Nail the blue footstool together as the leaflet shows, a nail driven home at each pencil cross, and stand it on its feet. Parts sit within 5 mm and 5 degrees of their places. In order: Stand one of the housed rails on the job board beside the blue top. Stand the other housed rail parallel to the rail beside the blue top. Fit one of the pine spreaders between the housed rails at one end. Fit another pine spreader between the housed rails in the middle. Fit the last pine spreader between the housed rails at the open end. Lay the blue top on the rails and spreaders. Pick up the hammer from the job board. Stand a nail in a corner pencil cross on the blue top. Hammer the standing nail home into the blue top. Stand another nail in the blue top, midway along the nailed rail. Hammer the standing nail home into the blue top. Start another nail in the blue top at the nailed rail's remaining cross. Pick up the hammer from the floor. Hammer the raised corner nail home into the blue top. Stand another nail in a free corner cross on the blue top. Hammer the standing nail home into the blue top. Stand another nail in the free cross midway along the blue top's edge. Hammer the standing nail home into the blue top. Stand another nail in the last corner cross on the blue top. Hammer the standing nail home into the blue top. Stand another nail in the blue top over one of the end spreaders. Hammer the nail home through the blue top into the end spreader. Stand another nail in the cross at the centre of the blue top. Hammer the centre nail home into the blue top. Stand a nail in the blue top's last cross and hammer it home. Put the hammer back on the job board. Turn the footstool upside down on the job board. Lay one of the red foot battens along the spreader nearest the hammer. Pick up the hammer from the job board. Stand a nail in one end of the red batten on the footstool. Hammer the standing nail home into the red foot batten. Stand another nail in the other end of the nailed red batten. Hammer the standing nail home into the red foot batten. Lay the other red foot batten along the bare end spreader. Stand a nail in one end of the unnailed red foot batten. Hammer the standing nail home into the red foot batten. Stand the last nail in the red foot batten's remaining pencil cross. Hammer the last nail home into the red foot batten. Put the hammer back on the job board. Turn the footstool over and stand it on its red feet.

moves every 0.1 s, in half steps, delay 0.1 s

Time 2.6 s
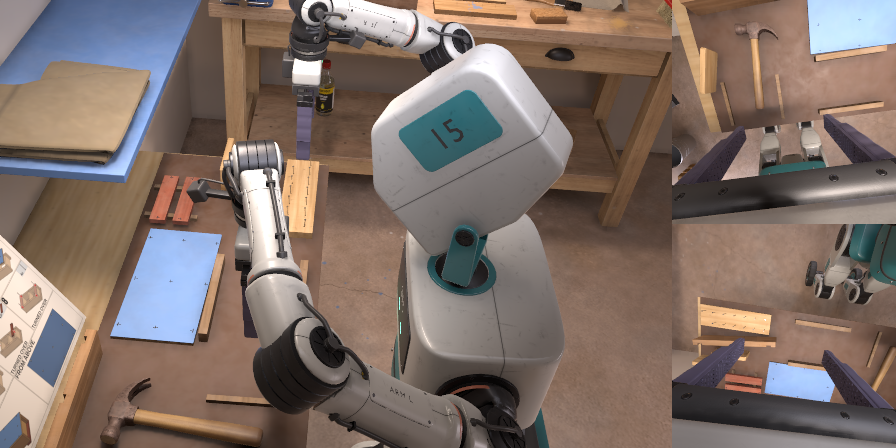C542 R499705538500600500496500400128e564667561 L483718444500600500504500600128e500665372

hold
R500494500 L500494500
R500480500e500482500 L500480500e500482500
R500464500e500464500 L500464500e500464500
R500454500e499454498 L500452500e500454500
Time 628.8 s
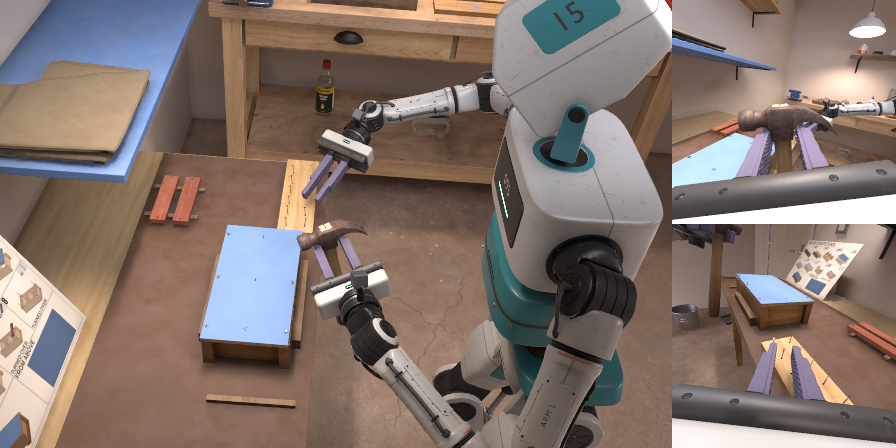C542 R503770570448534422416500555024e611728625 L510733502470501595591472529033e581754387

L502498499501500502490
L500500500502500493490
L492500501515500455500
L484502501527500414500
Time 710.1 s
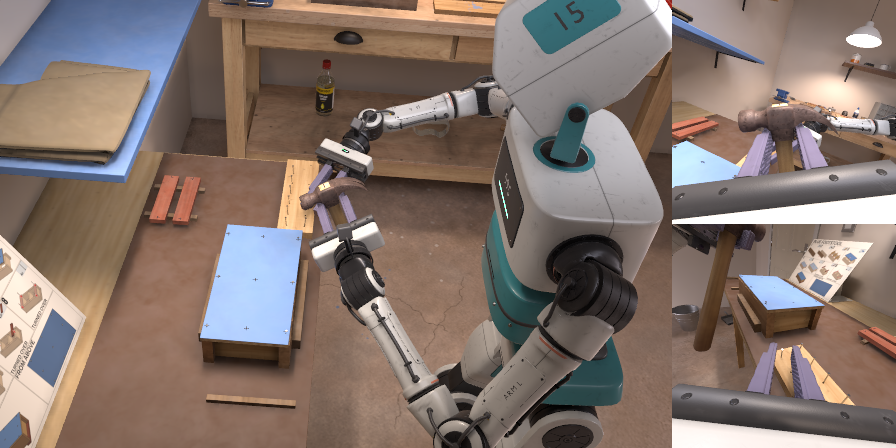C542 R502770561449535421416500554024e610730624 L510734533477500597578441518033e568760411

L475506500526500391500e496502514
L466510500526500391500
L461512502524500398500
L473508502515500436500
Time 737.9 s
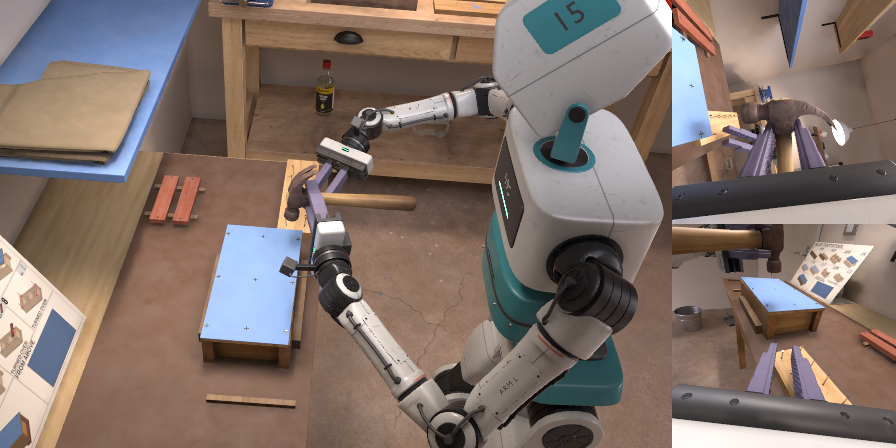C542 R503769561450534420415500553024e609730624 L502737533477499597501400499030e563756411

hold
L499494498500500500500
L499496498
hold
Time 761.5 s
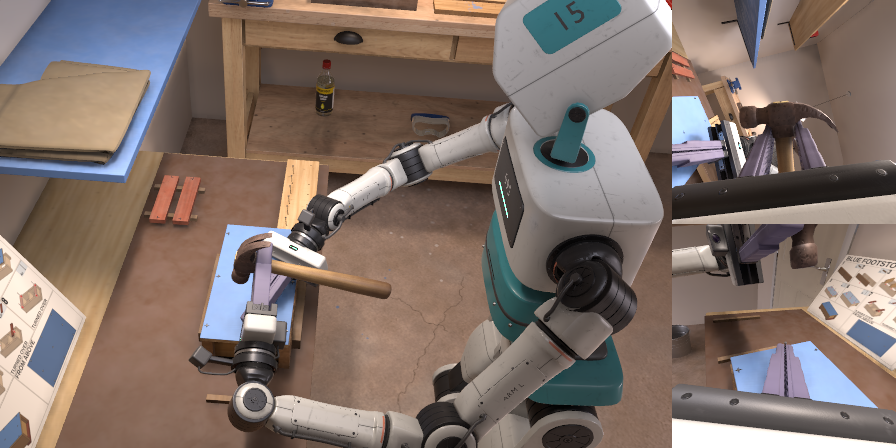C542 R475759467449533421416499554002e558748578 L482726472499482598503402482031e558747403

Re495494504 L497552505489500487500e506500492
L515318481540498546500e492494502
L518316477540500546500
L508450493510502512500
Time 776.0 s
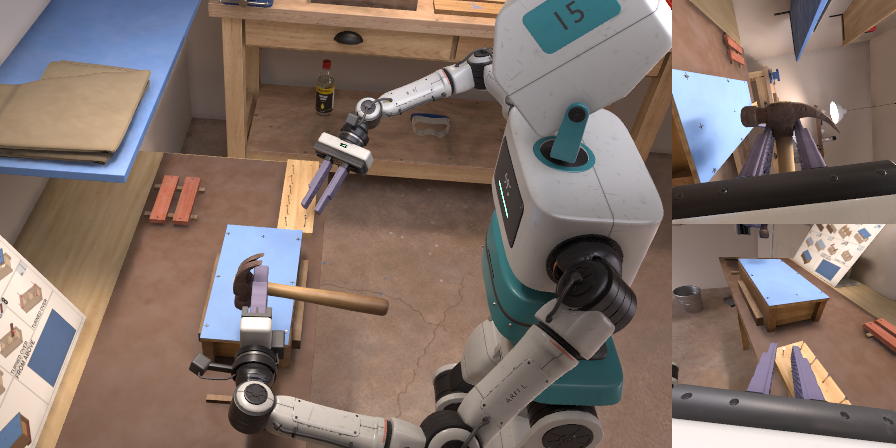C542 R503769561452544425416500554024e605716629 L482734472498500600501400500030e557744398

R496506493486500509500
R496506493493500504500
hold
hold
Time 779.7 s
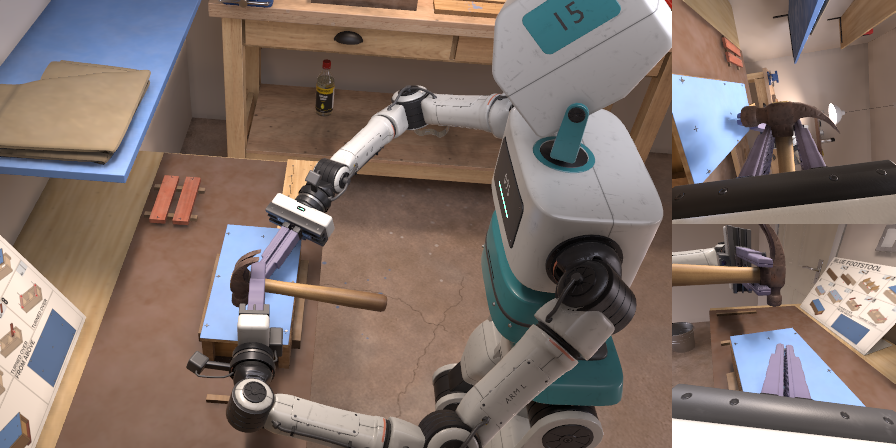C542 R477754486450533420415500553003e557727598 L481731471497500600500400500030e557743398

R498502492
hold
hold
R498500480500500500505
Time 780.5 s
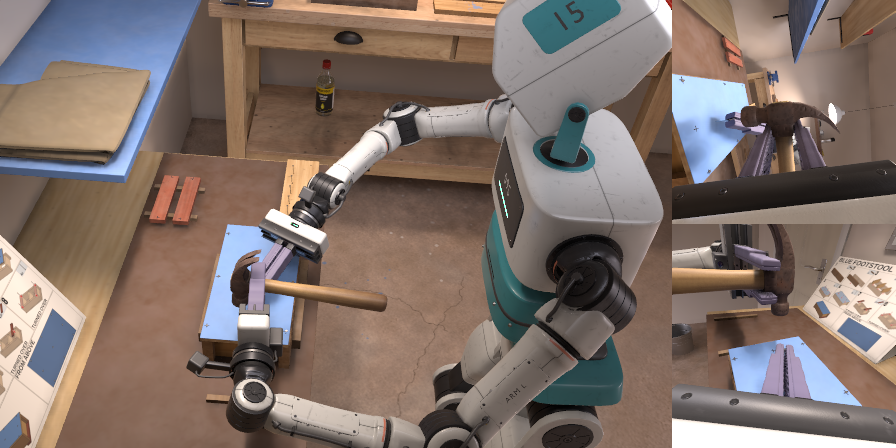C542 R475754474450534421415500553003e552732588 L481731471497500600500400500030e557743398

R498506461500502500500
R498504480
R500504494
R501506502
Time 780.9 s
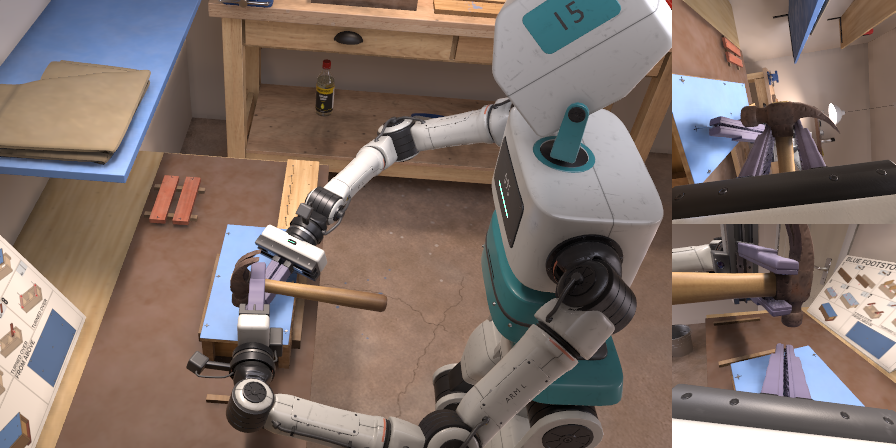C542 R475756467449534421416500554003e551735583 L481731471497500600500400500030e557743398

R503508501
R501512502
R501516504
R501522504
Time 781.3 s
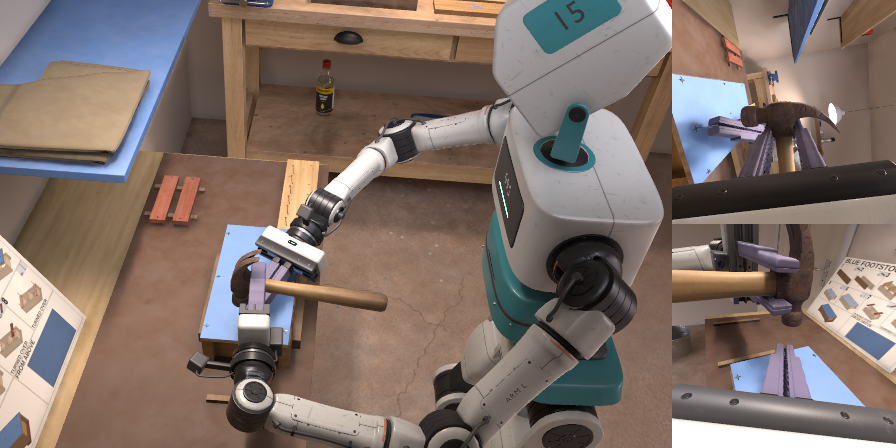C542 R475756467449533421416500554003e552736583 L481730471497500600500400500030e557743398

R503524503503500497500
R503526501503500497505
R501524502
R501522502
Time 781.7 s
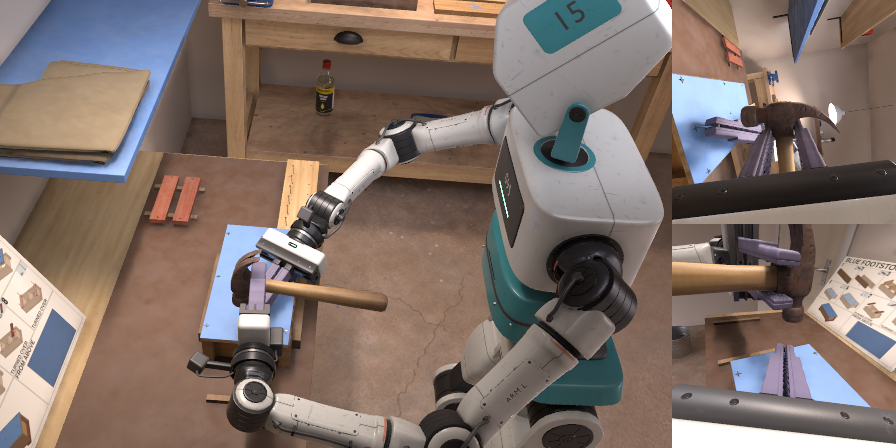C542 R475758467449533420416500554004e552737583 L481730471497500600500400500030e557743398

R501518502e496494501
R501508502503500497505
hold
R501506502502500499500
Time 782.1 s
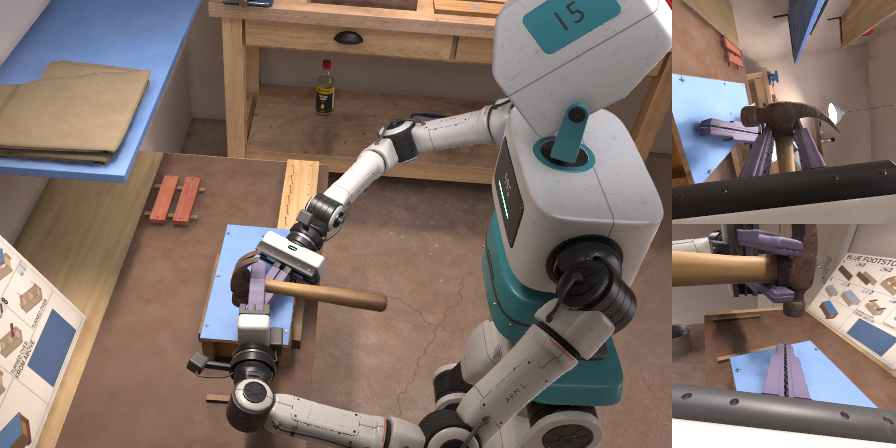C542 R475759467449534421416500554002e552735583 L481731471498500600500400500030e557743398

hold
hold
hold
R500506500507500496500
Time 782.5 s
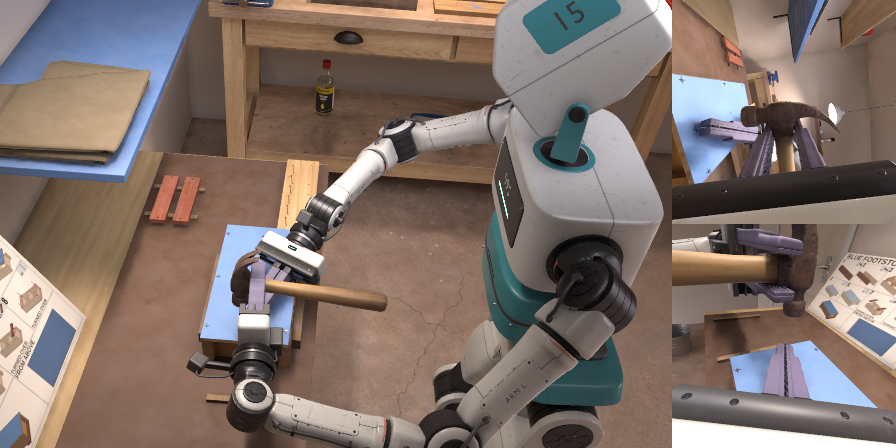C542 R475759467449534421416500554002e552736583 L481731471497500600500400500030e557743398

R500506500512500492500
R500508500512500492500
R500506500512500492500
hold
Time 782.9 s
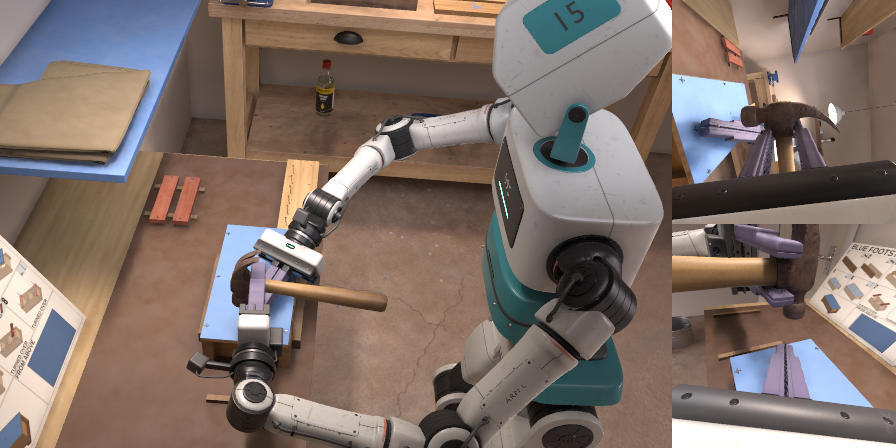C542 R475759467451542424416500554002e549732581 L481731471497500600500400500030e557743398

hold
hold
L508436491516500518500
L514384485531502532500
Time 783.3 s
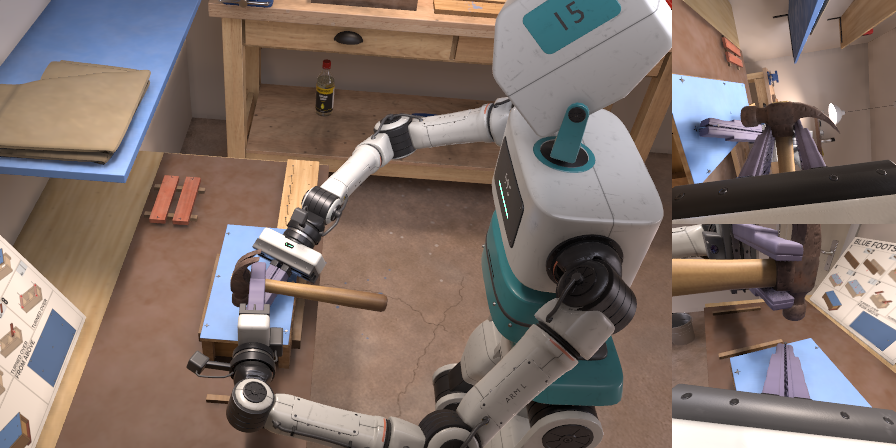C542 R475759467451543424416500554002e549732581 L482726471498495600505400495030e557743398

L511412488522502524500
L500494500503500503500
L485640517470500465500e506502494
L481728525450500442500e500498500
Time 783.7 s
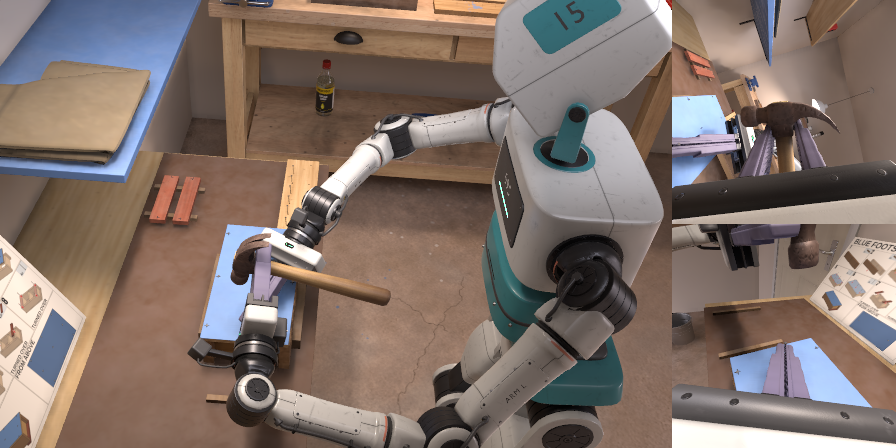C542 R475759467451543424416500554002e549732581 L482727471498496600505400496030e557743399

L497550503491500486500e504502499
L515318481539498544500e503500495
L516314478538498547500
L508450493511500513500
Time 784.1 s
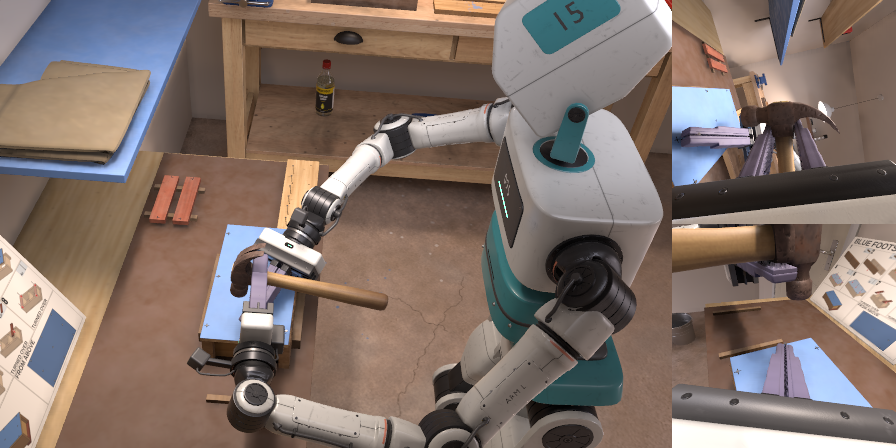C542 R475759467451543424416500554002e549732581 L483716469498487599515402488030e557743398

L486638517472502465500
L479728526450502440500
L495546504492500488500e501500497
L513326481537498545500e505496488
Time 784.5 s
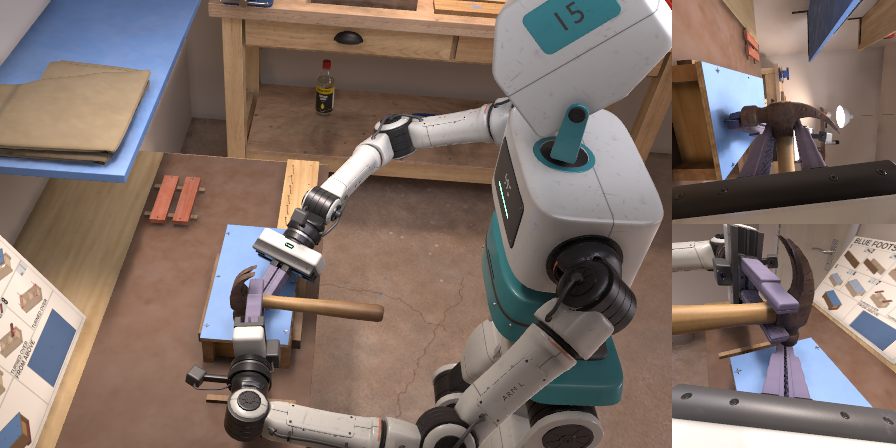C542 R475760467452544424416500554002e549732581 L481739472499502600495400502030e556744399

R500504500 L509376482522498529500
L498538501486500488500
L492582507483500478500
L496530501
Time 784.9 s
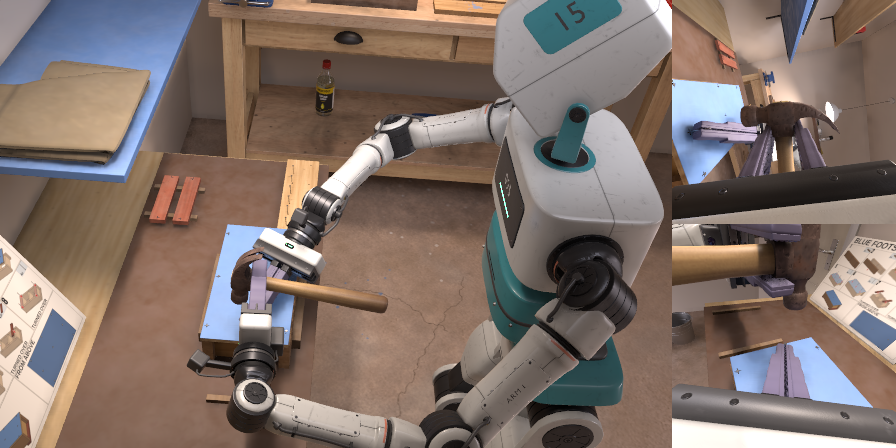C542 R475760467451544424416500554002e549732581 L481732471498500600500400500031e557743398

L500500500
hold
R500504500501500497512
hold
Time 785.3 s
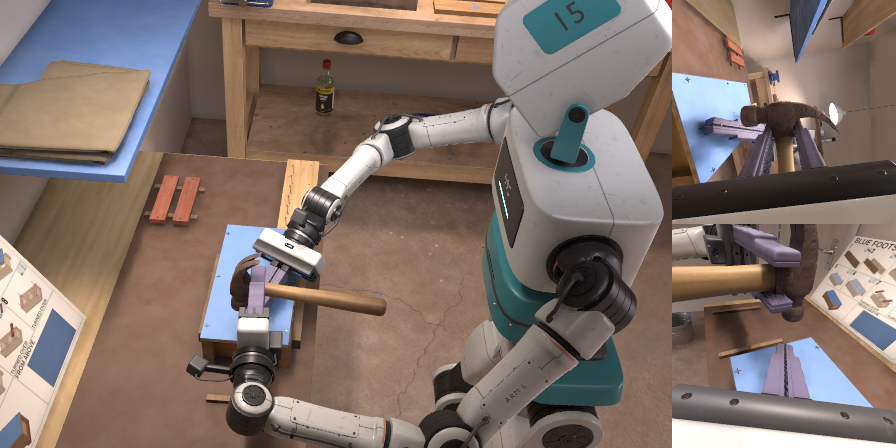C542 R475760467452544424416500554002e549732581 L481732471498500600500400500031e557743398

hold
hold
hold
hold
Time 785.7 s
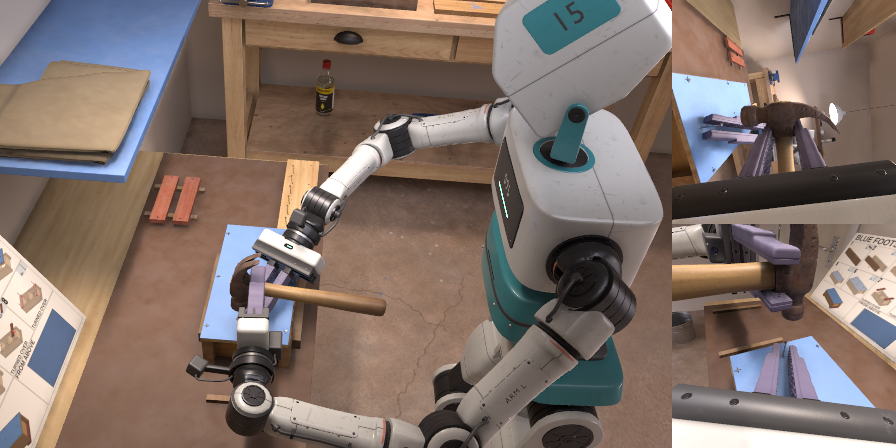C542 R475760467452545425416501554014e549732581 L481732471498500600500400500031e557743398

R501498504
R512492517
R522486537501500502504
R525484559
R523486579498500501510
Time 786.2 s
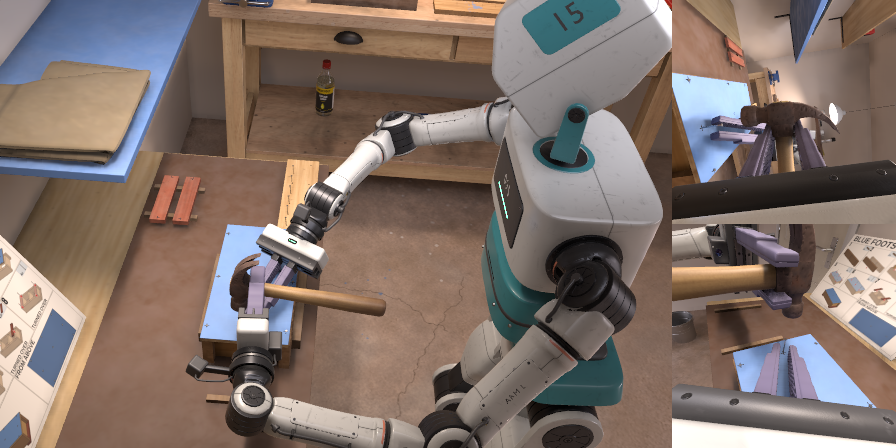C542 R478759473451544425416500554014e552731589 L481732471498500600500400500031e557743398

R519490593
R515496600e547466582
R512498605498498501500e550462577
R512498605496498501500e556468570
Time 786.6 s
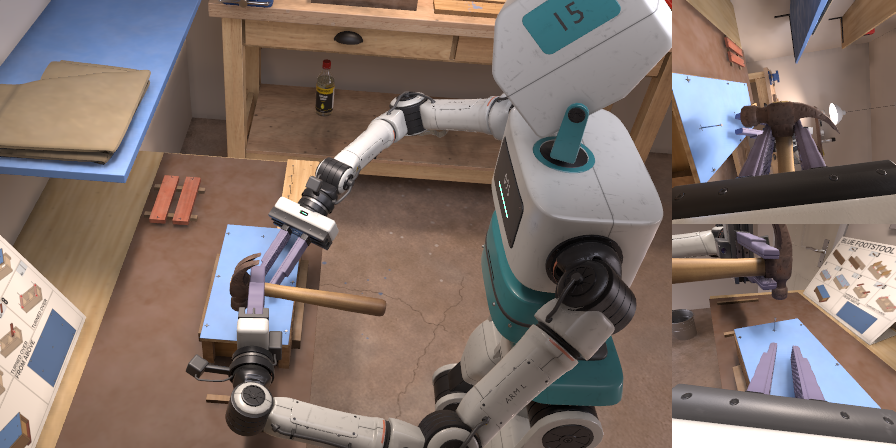C542 R482757493451544424416500554024e562725606 L481732471498500600500400500031e557743398

R512498605
R512498605499500503500
R514498603499500503500
R514500603498500501500
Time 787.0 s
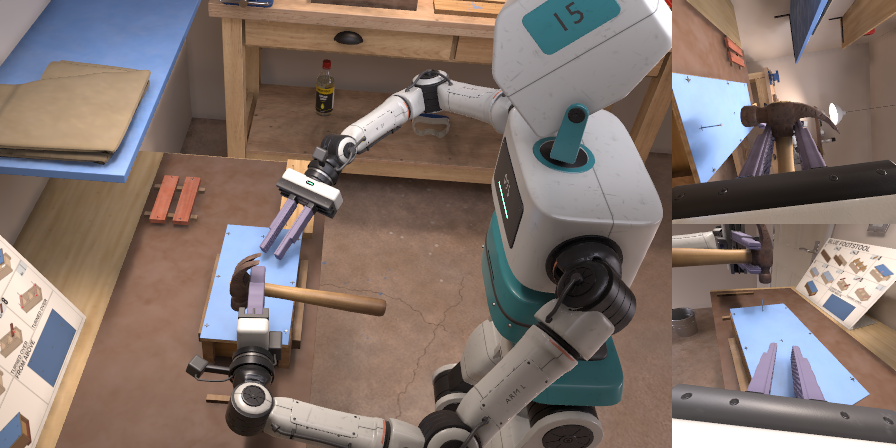C542 R484757517451542424416500554024e576722618 L481732471498500600500400500031e557743398

R512500603498500501500
R512498603496498501500
R512498605
R512498605499500503500
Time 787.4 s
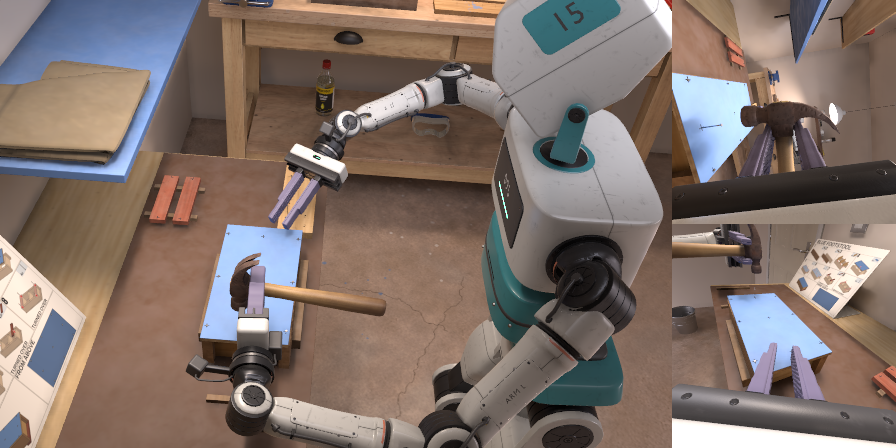C542 R487757540451540423416501554024e589721624 L481732471498500600500400500031e557743398

R512500603499500503500
R512500603
R512500605498500501500
R512500605498500501500
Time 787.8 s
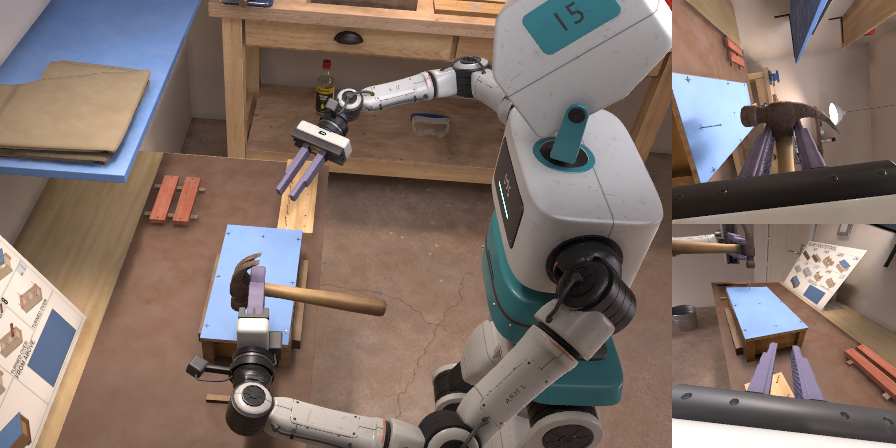C542 R490756563450539422416500554024e597717627 L481732471498500600500400500031e557743398

R512500605498500501500
R512500603499500503500
R511510599499500503500
R509524596498500501500
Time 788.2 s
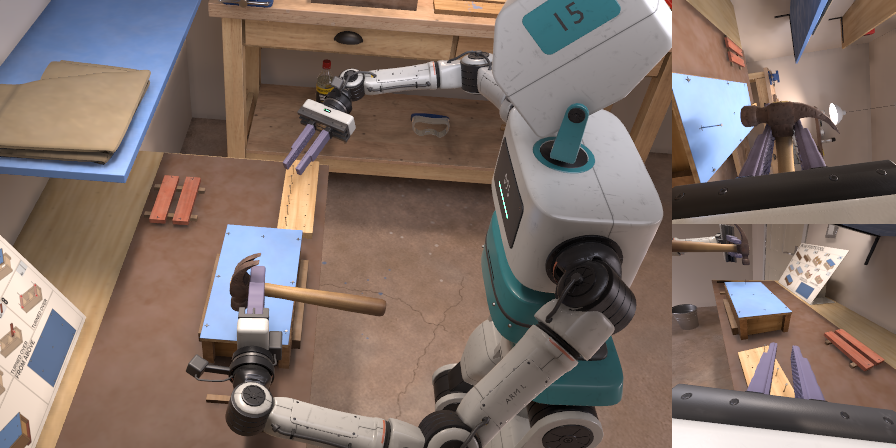C542 R492756586449537422416500554024e599717628 L481732471498500600500400500031e557743398

R509542587498500501500
R508554579498500501500
R507552563
R504542545
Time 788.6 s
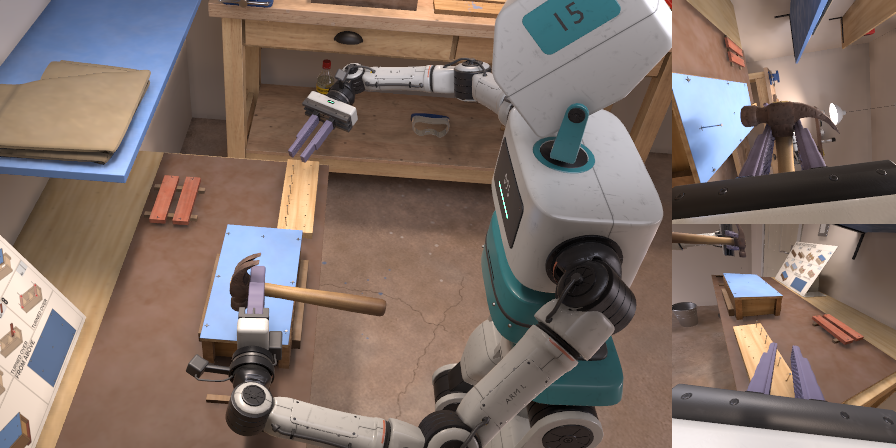C542 R494766604449535421416500554024e592723624 L481732471498500600500400500031e557743398

R502524525
hold
R500502500
R502500499500500500500
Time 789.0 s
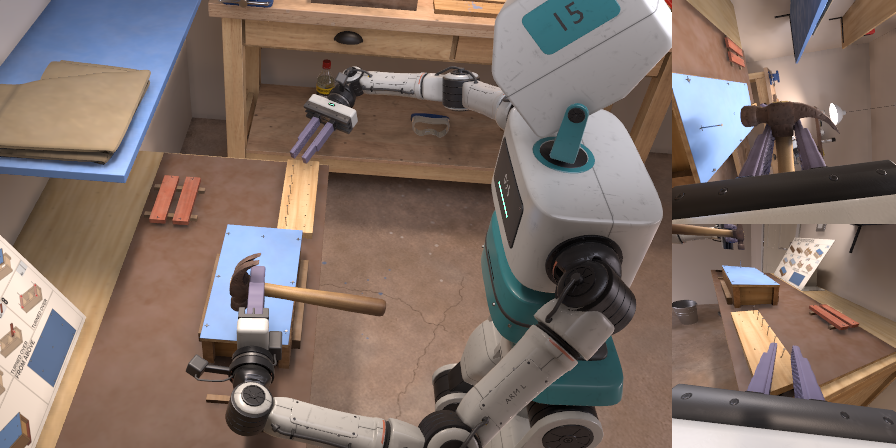C542 R495770609449535421416500554024e589725622 L481732471498500600500400500031e557743398

R500500500
R500500500
hold
L499498503500492500500
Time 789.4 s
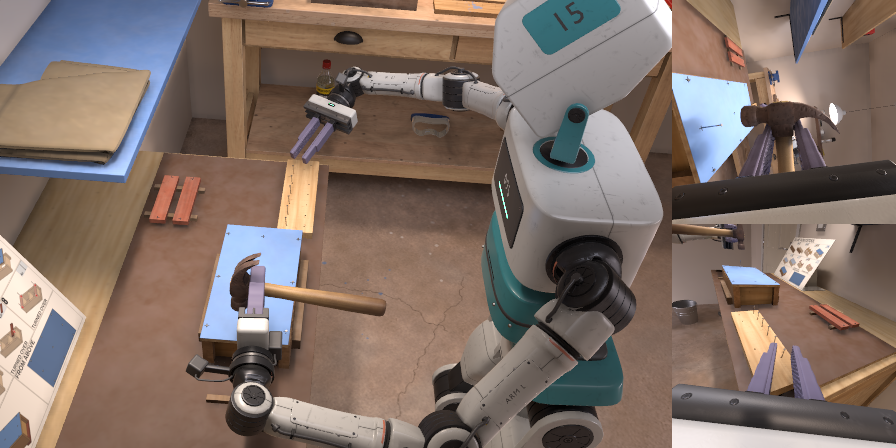C542 R495770609449535421416500554024e589725622 L481732471498500600500400500031e557743398

L497502505502482499500
L498506507502474499500
L498506507500470500500
L497502505501474502500
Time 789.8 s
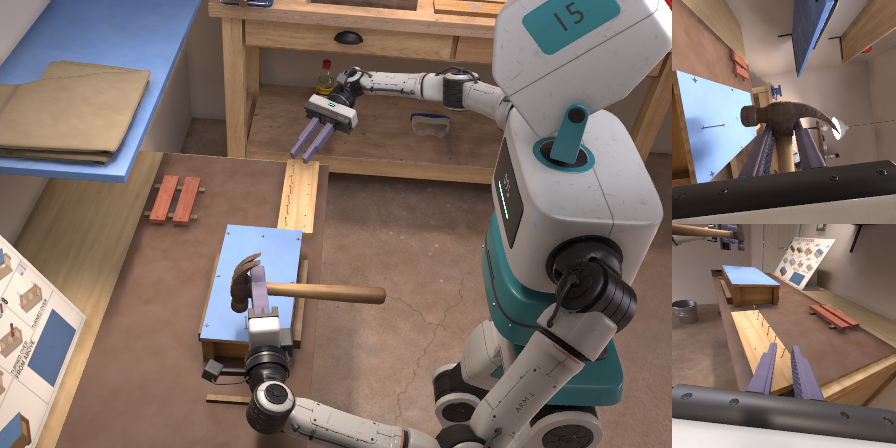C542 R495770609449535421416500554024e589725622 L480734472479500598499400500031e566749393

L499500504503482501500
L501500502502490499500
hold
hold
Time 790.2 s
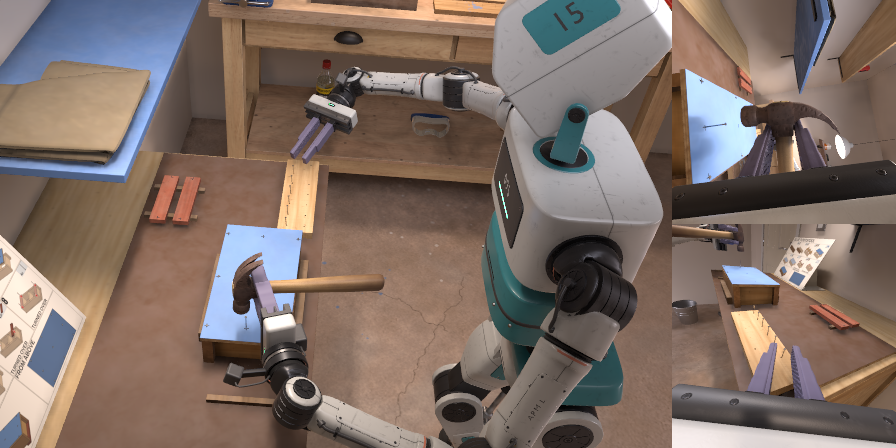C542 R495770609449535421416500554024e589725622 L480734473470500595500400500031e571752392

L500496500
L500484500501500504500
L506424498515500522500
L511372494527500538500
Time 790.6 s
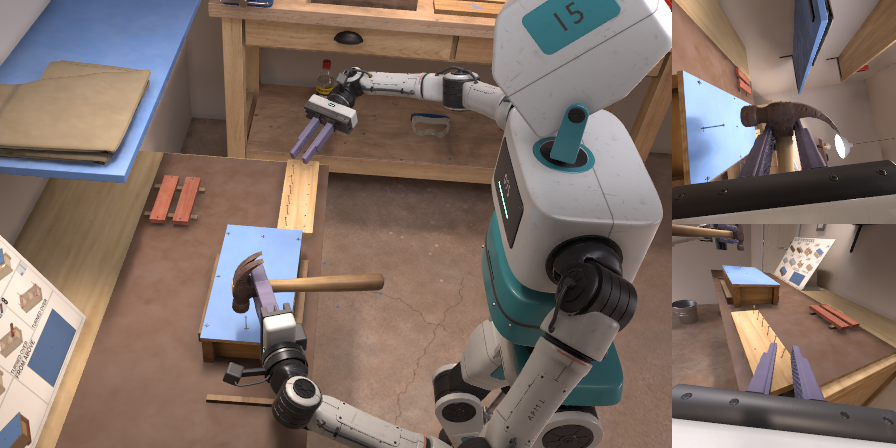C542 R495770609449535421416500554024e589725622 L480728472471493595507400495031e571753393

L509402495519500527500
L500488500505502503500e498498501
L483642514482502457500e510494484
L477730520467500429500
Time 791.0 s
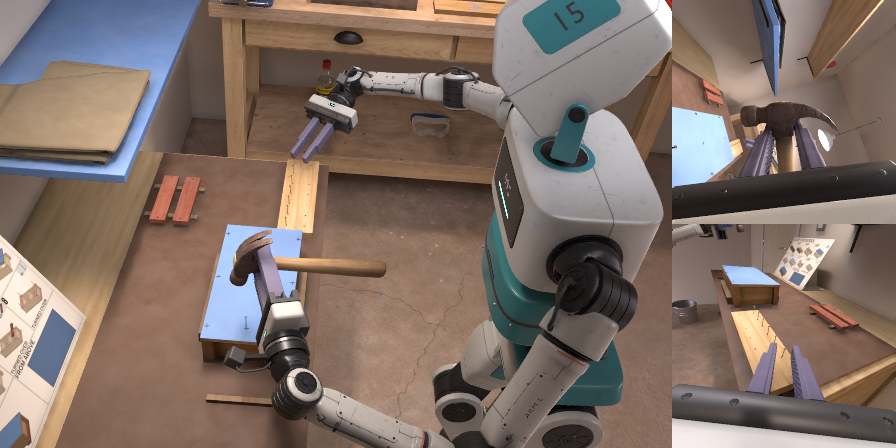C542 R495770609449535421416500554024e589725622 L479728473471492595505400493031e570752394

L497550503493498485500
L518320484524498555500
L520314483523500553500
L509448495504502513500
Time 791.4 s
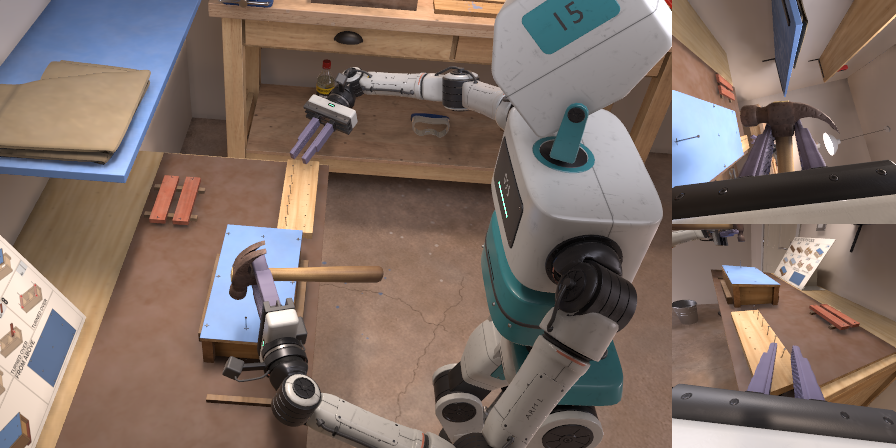C542 R495770609449535421416500554024e589725622 L481717472472484595516402489031e569752395

L483636512483500459500e511500488
L475730521469500430500e508496487
L497550503496500487500e505502496
L520320483524498555500e496502508
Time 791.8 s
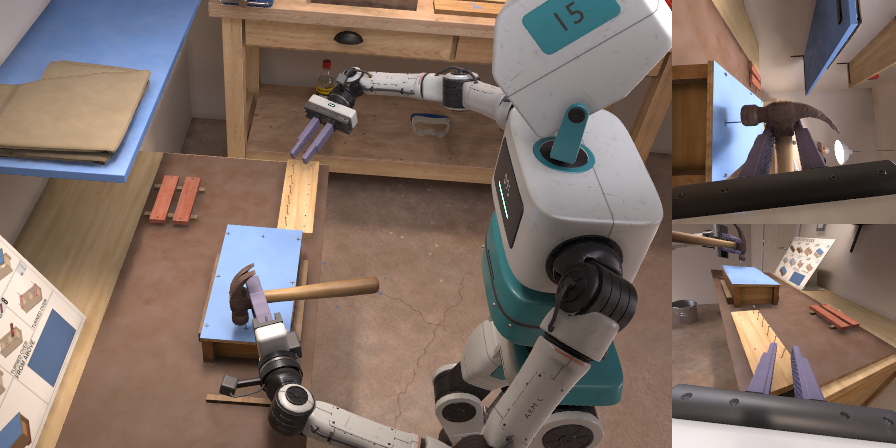C542 R495770609449535421416500554024e589725622 L478740474471500596493400497031e571753394

L520314483523498553500e492500509
L510448497505500515500e494498502
L485638511483500459500e510500491
L474730519469500430500e505496490
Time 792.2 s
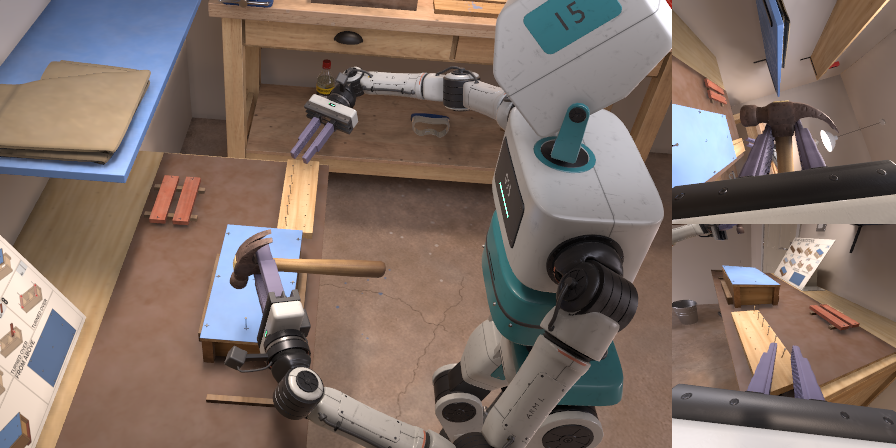C542 R495770609449535421416500554024e589725622 L479729473470494595503400494031e570752393

L497550503493500485500e504500499
L519324486523500553500e496502508
L520312483526500555500
L509446495507500515500
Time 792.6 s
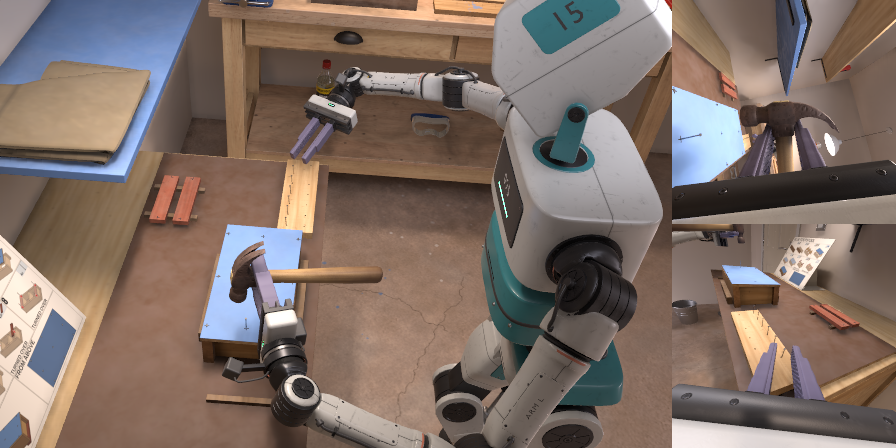C542 R495770609449535421416500554024e589725622 L481718472472485595515402489031e570752394

L485636511481500460500
L476730518467500431500
L497546503496500487500e504502499
L517334486521498552500e499500503
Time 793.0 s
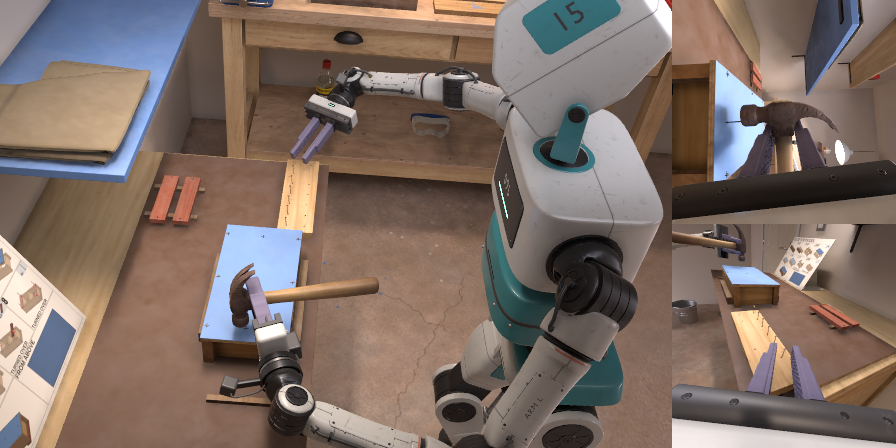C542 R495770609449535421416500554024e589725622 L479741474471501596492400498031e571753394

L513380488510498537500e499494492
L504542499484500490500e503490482
L494586502485500478500e507498489
Le503498497
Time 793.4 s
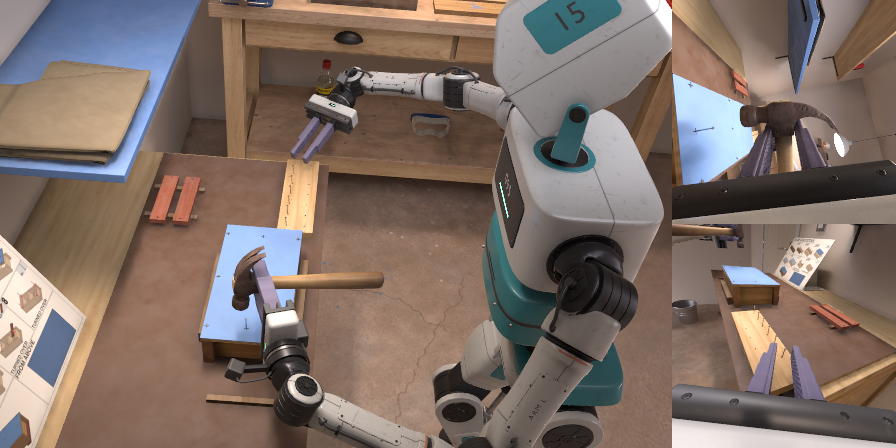C542 R495770609449535421416500554024e589725622 L479735472470500595500400500031e571752392

L503496501
hold
hold
hold
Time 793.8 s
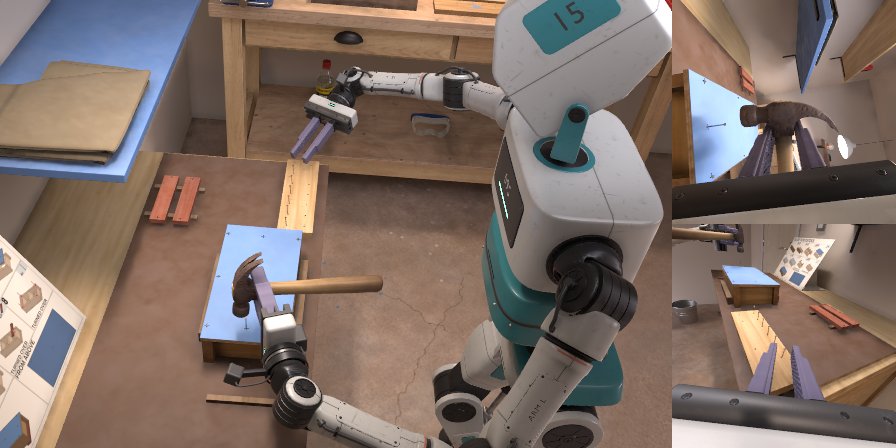C542 R495770609449535421416500554024e589725622 L480735473470501595500400501031e571751391

L500498500
L500500500
L500500500503500501500
hold
hold
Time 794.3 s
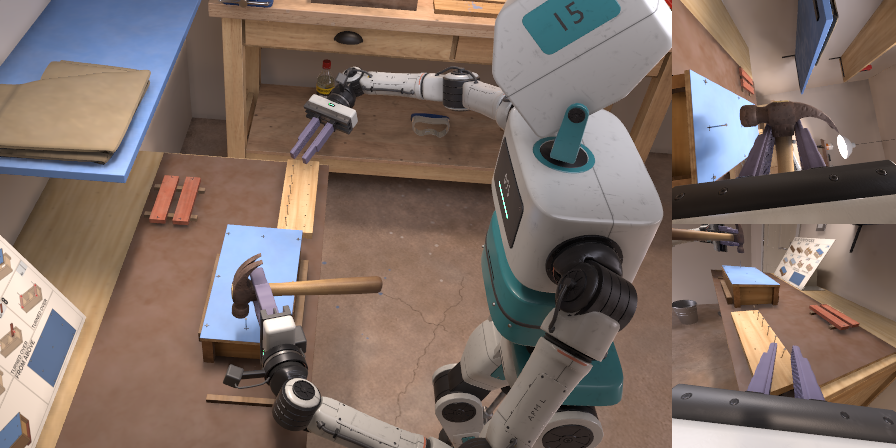C542 R495770609449535421416500554024e589725622 L480736473470500595500400500031e571752392

hold
L503426497527502519500
L507366489551504536500
L507400489540502527500
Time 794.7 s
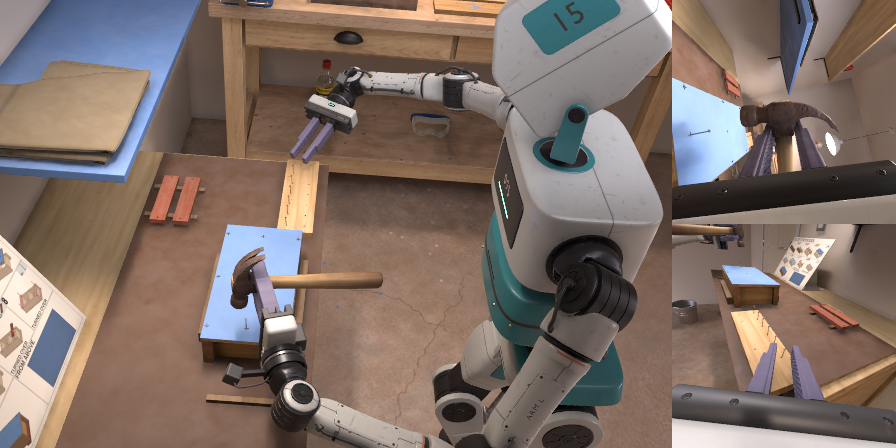C542 R495770609449535421416500554024e589725622 L480721471473478594513403481031e570755398

L500490500511500503500
L488642516482500455500e521500479
L483730524467500429500e522496470
L497552503493500485500e508500493
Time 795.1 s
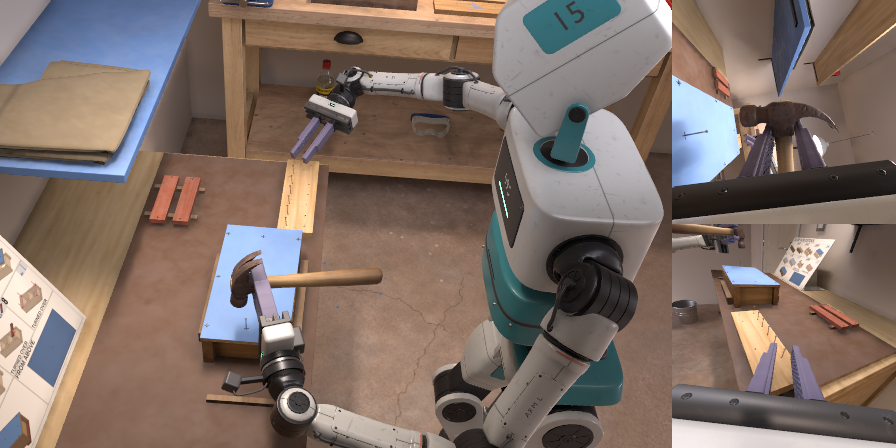C542 R495770609449535421416500554024e589725622 L478742474469490595490402486031e573756397

L512358484516498545500e489500512
L501464496505500509500
L493654517477502453500
L499544503498500488500e508504498
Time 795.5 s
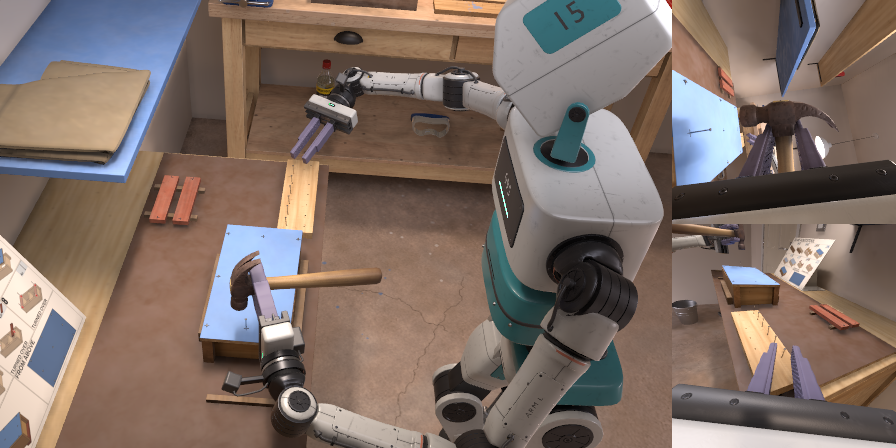C542 R495770609449535421416500554024e589725622 L479743474470491595490401487030e573756398

L510360484518498545500e492498507
L499466498505500509500e497498499
L493652517477502453500e507496487
L499546503496500489500e508506499
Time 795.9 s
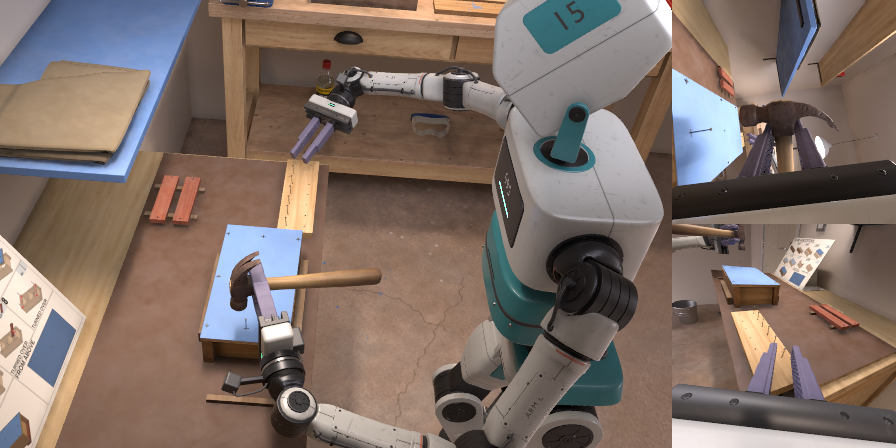C542 R495770609449535421416500554024e589725622 L479743474470491595489401487030e573756397

L510364484518498543500e493500511
L499468498502500508500e499498498
L493654517477500453500e506494486
L498546501499500490500
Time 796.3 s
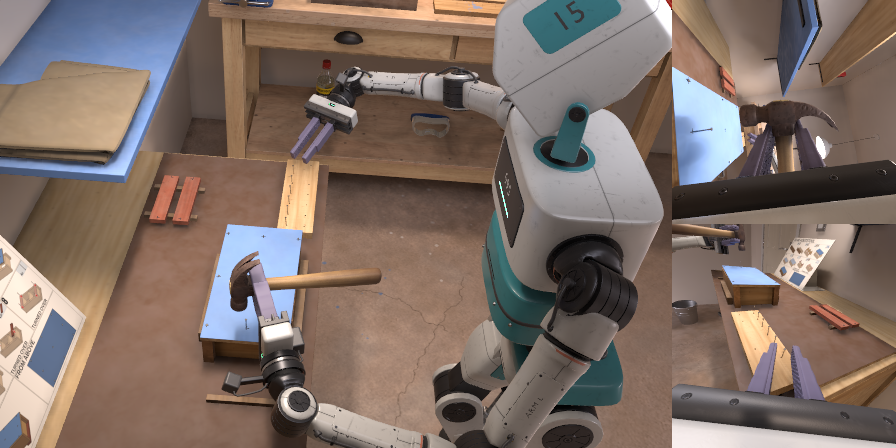C542 R495770609449535421416500554024e589725622 L479743474469491595489401487030e573756397

L511350482518498549500
L509386489496500535500
L508534504462500491500
L501578502469498481500
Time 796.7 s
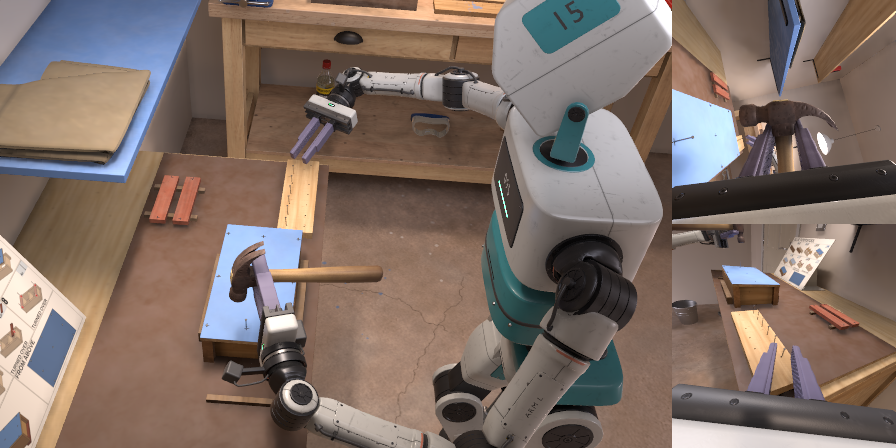C542 R495770609449535421416500554024e589725622 L480731473471494595504400495030e571753393

L497532499487498492500
hold
hold
L501436497534504514500
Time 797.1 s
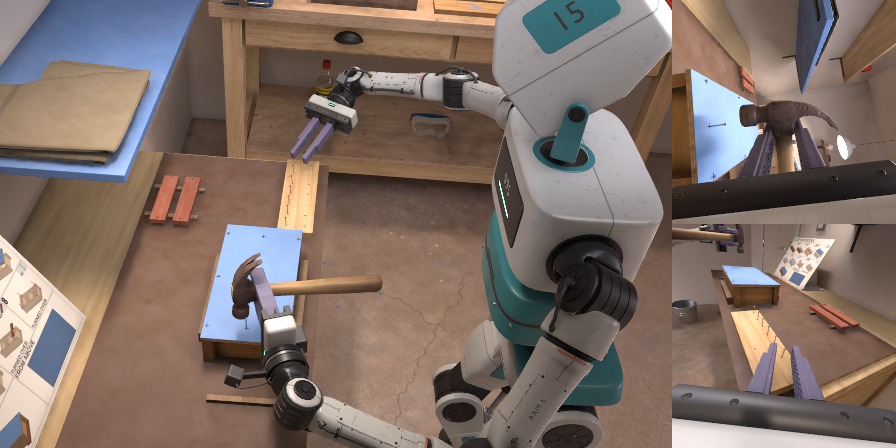C542 R495770609449535421416500554024e589725622 L480736473470501595500400501030e572752392

L501382491564506524500
L501412491548502518500e495528550
L499492498515500500500
L488642514482500455500
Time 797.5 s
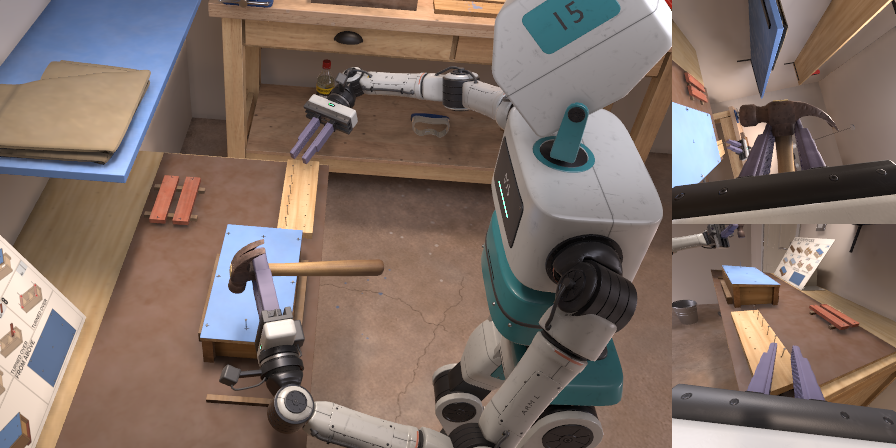C542 R495770609449535421416500554024e589725622 L480722471473470591509405471030e571757401

L482730523467500431500
L497550505494500487500e509502495
L513376488515498541500e489496506
L499474496504500507500
